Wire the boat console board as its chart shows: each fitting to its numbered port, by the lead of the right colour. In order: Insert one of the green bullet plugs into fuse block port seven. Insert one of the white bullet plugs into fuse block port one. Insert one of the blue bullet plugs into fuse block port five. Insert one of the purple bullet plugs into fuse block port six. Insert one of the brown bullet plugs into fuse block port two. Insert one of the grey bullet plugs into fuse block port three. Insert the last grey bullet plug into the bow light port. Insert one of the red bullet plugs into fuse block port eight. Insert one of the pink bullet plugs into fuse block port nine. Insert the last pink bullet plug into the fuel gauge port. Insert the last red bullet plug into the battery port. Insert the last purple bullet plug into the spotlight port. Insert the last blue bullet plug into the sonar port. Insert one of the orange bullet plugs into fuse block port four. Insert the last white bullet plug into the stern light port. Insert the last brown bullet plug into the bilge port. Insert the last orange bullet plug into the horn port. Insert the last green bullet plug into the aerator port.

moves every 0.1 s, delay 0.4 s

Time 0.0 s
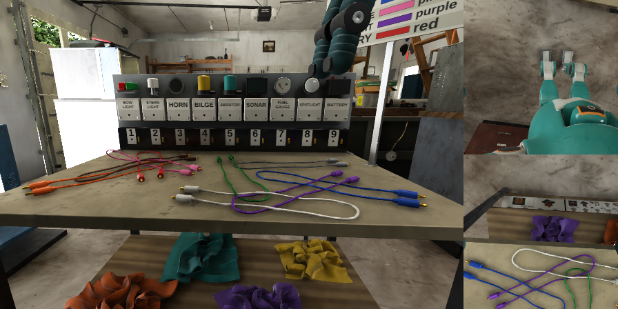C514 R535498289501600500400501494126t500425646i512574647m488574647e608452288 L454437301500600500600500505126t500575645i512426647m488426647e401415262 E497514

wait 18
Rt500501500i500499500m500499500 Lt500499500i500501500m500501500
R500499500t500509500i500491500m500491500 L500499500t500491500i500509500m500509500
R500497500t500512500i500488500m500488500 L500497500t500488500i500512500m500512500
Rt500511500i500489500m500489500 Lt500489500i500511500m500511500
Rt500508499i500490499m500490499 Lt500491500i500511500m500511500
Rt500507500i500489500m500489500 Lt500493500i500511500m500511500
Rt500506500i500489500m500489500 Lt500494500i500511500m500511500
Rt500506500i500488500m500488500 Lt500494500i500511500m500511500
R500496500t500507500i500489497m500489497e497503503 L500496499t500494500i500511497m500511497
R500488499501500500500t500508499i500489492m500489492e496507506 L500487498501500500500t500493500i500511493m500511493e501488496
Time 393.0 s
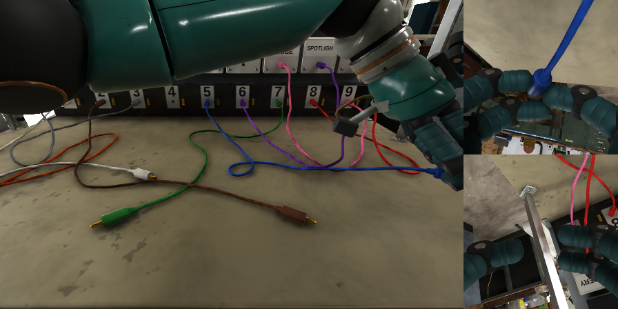C529 R585520328500574567406476526025t500478630i512521631m488520631e633446240 L565539300559574468530517594000t500510630i512486633m488500627e463505288 E500529

L501501500
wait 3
L491494508500498500500
L483488517500494500500
L478486522500489500500
L478486521499484500500
L479487520499481501500
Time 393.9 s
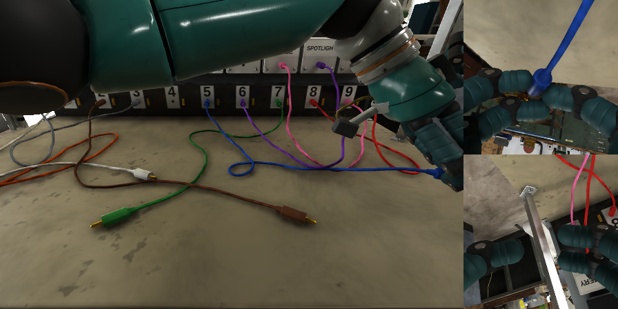C529 R585520328500574567406476526025t500478630i512521631m488520631e633446240 L565539300559574468530517594000t500510630i512486633m488500627e463505288 E500529

L481487519499481501500
L482487518499481501500e477496505
L482488518499481501500
L482488518500482500500
L482488518500482500500
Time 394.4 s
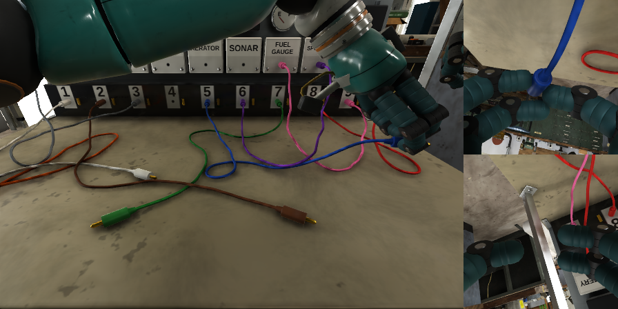C529 R585520328500574567406476526025t500478630i512521631m488520631e633446240 L555532310565574482507517598000t500510630i512486633m488500627e450505291 E500529

L482488518499481501500
L482488518499481501500
L482487518499481500500
L482488518499481500500
L482488518499481500500
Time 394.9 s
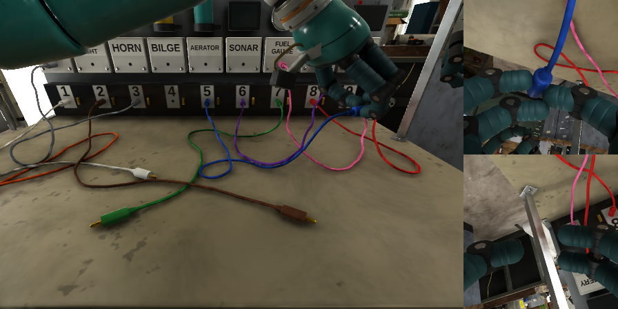C529 R585520328500574567406476526025t500478630i512521631m488520631e633446240 L546526320567575503476518595000t500510630i512486632m488500627e439503293 E500529

L482488518499481501500
L483488519499481501500
L483489519500481500500
L482490519500481500500
L482490519499481500500
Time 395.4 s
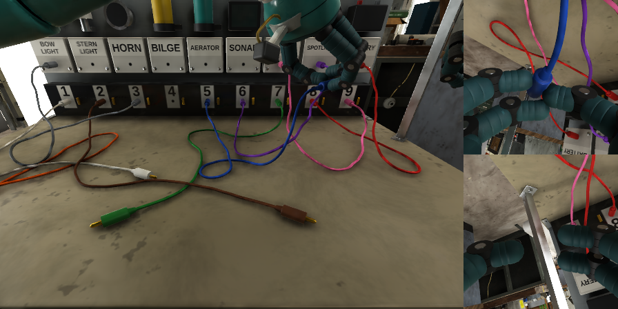C529 R585520328500574567406476526025t500478630i512521631m488520631e633446240 L535518331560575526441520578000t500510631i512486632m488500627e433501293 E500529

L482491519499481500500
L482492519499481500500
L481493520499481500500
L481494520500481500500
L481497520500481500500
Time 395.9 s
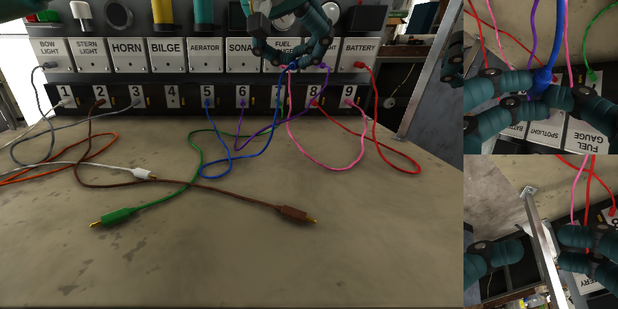C529 R585520328500574567406476526025t500478630i512521631m488520631e633446240 L525512342547576545417521552000t500510631i512487632m488500627e432497295 E500529

L482499520499481500500
L483503521499481500500
L485508521500481500500
L488512524500481500500
L493513529500482500500
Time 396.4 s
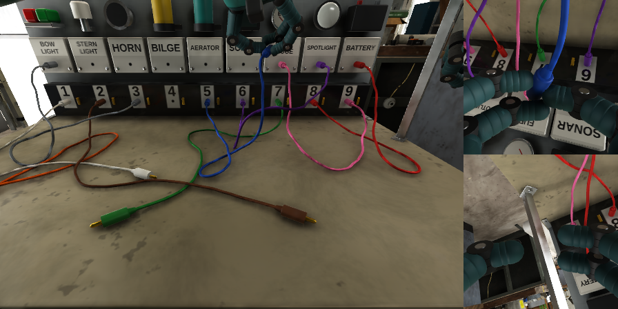C529 R585520328500574567406476526025t500478630i512521631m488520631e633446240 L514509353529577557404522519000t500510631i512487632m488500627e433494296 E500529

L497513534500486500500t500491494i500514492m500501499
L498512537500491500500t500489492i500515490m500502498
L499510532t500487491i500516490m500504498
L500507523t500486490i500518489m500505497
L500504512t500484488i500519487m500506496
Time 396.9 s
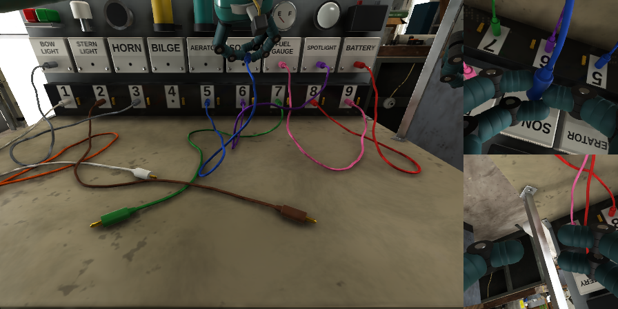C529 R585520328500574567406476526025t500478630i512521631m488520631e633446240 L506514366508577563404522484000t500510631i512487632m488500627e440493297 E500529

Lt500485489i500519488
Lt500488491i500516490m500502498
Lt500492494i500513492m500499500
hold
L500501501500499499500
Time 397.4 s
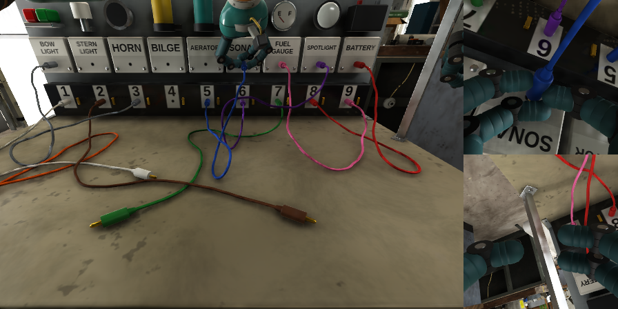C529 R585520328500574567406476526025t500478630i512521631m488520631e633446240 L506518381503578563405522477000t500510630i512487632m488501627e448489297 E500529

L500504502499499499500
L500505503
L500503505
L500501507
L500500507
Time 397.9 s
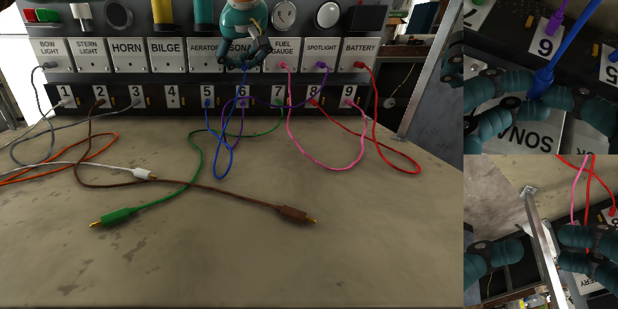C529 R585520328500574567406476526025t500478630i512521631m488520631e633446240 L506519381503578563406523476000t500510630i512487632m488500627e448490297 E500529

L500499505
L500499503
L500498503t500491494i500514492
L500497503t500489493i500515491m500502499
L500495504t500487491i500516490m500503498
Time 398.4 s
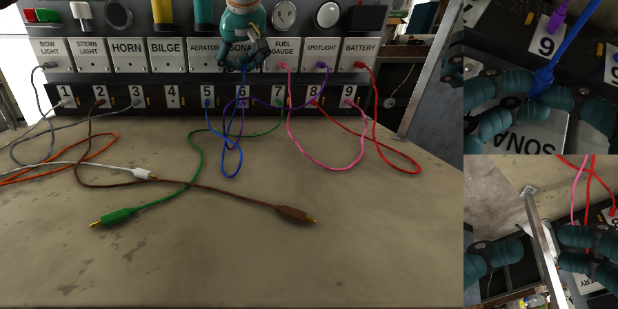C529 R585520328500574567406476526025t500478630i512521631m488520631e633446240 L506520384503578562406523476000t500510630i512487632m488500627e450489297 E500529

L500495506t500486490i500517489m500505497
L499495506t500484488i500519488m500505496
Lt500483487i500520487m500506496
hold
hold
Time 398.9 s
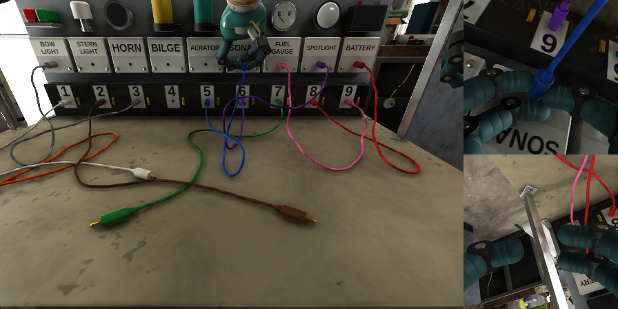C529 R585520328500574567406476526025t500478630i512521631m488520631e633446241 L506519385503578562406523476000t500510630i512487632m488500627e451487297 E500529

L499497505
L499497506t500486490i500516490m500503497
L499497505t500495497i500506497m500501499
L499498503t500501500i500499500m500499500
L499498502t500502500i500498500m500497500
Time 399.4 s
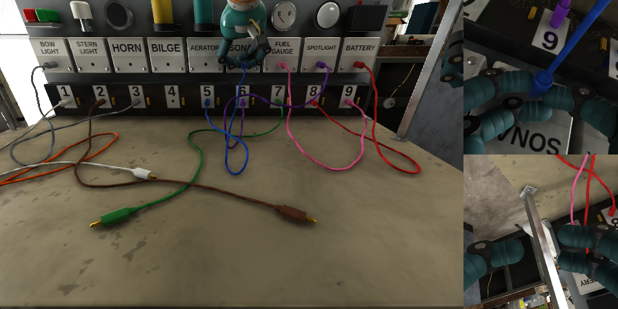C529 R585520328500574567406476526025t500478630i512521631m488520631e633446241 L506519385503578562406523476000t500510630i512487632m488502626e452487298 E500529

L499499501t500503500i500496500m500496500
L499500497503496497500t500504500i500495500m500494501
L499501494507492494500t500504499i500495499m500485503
L499503492508491493500t500503499i500499499m500486504
L500503491508491493500t500493499i500506499m500500504
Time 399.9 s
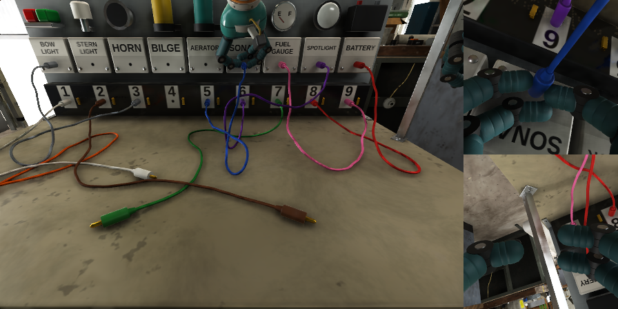C529 R585520328500574567406476526025t500478630i512521631m488520631e633446240 L506518385503578563406523476000t500511630i512486632m488502626e452487297 E500529

L500503491509491492500t500493500i500506499m500502502
L501502492508492493500i500505500
L500502496505495496500t500496500i500505500m500504500
Lt500495496i500505497m500505497
Lt500491493i500509495m500509495
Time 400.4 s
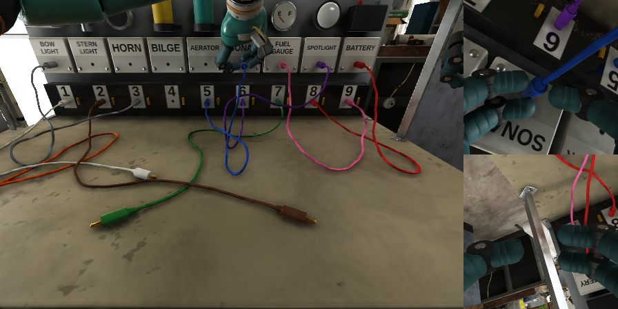C529 R585520328500574567406476526025t500478630i512521631m488520631e633446240 L506519382502570571412535468012t500515629i512483631m488488630e447494296 E500529

hold
L501499502t500495497i500505498m500504499
L501499505t500496498m500502500
L501498508
L500498510t500495498i500505498m500503499
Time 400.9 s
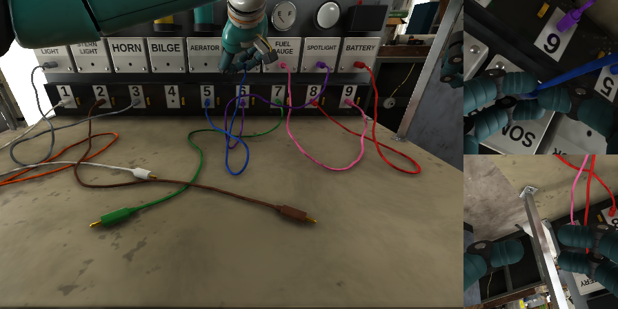C529 R585520328500574567406476526025t500478630i512521631m488520631e633446240 L505519381501564577417544464000t500506627i512490630m488497628e445498294 E500529

L500498512t500495499m500502499
L499499513t500498501i500502500m500500501
L500499511t500499501i500501500m500498501
hold
L500499510
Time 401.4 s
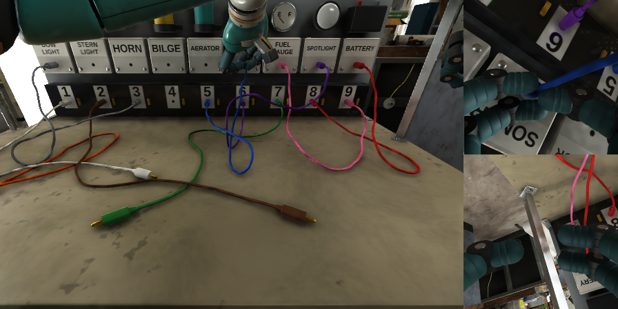C529 R585520328500574567406476526025t500478630i512521631m488520631e633446241 L506519382501564576417543464000t500507626i512490629m488499628e446498295 E500529

L499499510
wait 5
Re502506499
hold
Re503506498
hold
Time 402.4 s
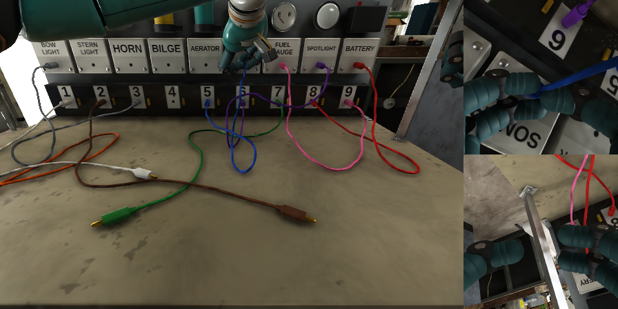C528 R585520328500574568406476526025t500478630i512521631m488520631e633446241 L506519383501564576417543465000t500509626i512492629m488498629e447497295 E500529

Re502506499
hold
Re502506499
hold
R500503501e502506499
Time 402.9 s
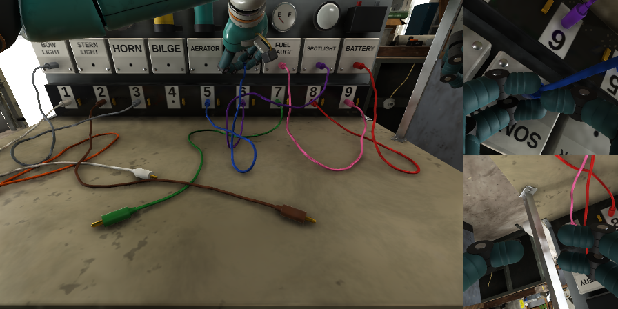C528 R586520328500574567406476526025t500478630i512521631m488520631e634448240 L506519383501564576417543465000t500509626i512492629m488498629e447497295 E500529

R499501502500500501500e502506498
Re502507498
hold
Re501506499
hold
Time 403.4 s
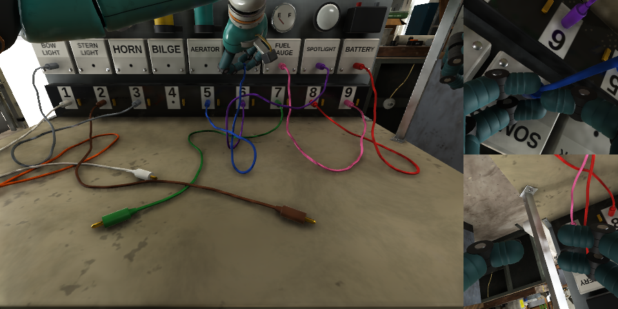C528 R585520328500574568406476526025t500478630i512521631m488520631e635452240 L506519383501564576417543465000t500509626i512492629m488498629e447497295 E500529

R501502502e503508497
Re503509497
Re502512499
Re503513498
Re503513497
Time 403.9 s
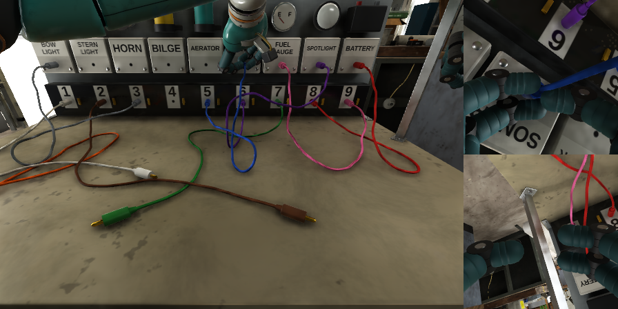C528 R585520328500574567407476526025t500478630i512521631m488520631e636454239 L506519383501564576417543465000t500509626i512492629m488498629e447497296 E500529

R501502501e502517498
Re503522498
Re502526498
Re502532498 Le502495502
Re500536498
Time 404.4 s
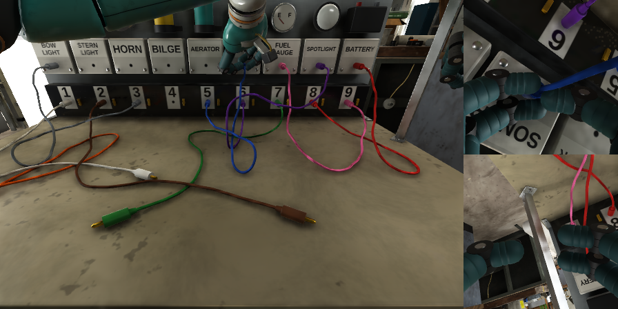C528 R585520328500574567406476526025t500478630i512521631m488520631e637461238 L506519383501564576417543465000t500509626i512492628m488498629e447497295 E500529

Re498540498
Re495543500
R501501502e494537500
Re496522500
hold
